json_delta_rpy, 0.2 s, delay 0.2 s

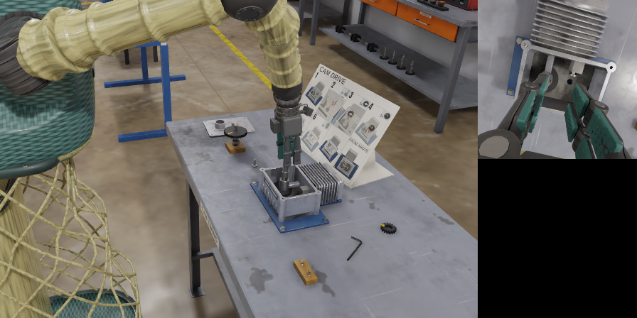R 725 -159 1029, 11 1 -99, 3 -100 0, 34. Base. Camera 259 -1306 1757, 23 83 -52, 97 -25 3

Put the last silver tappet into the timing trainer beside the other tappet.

{"arm": {"position": {"x": -10.7, "y": 43.0, "z": -5.6}, "rotation": {"roll": -0.2, "pitch": -7.7, "yaw": -3.4}}}
